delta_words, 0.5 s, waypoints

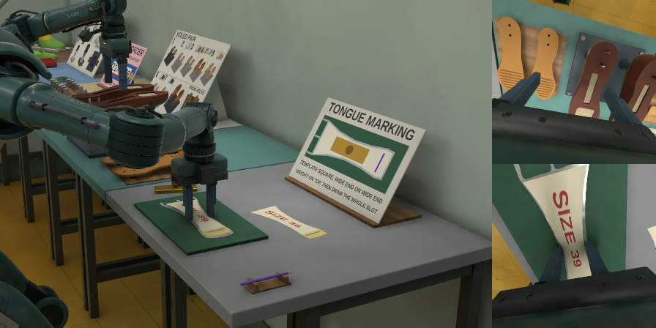R -94 558 1427, 0 100 0, 89 0 46, 38. L -350 376 1921, 0 100 0, -48 0 88, 110. Base. Camera 582, 0 30 95, 100 -1 0

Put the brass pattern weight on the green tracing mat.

R right 0 open 10 L right 0 B500500500
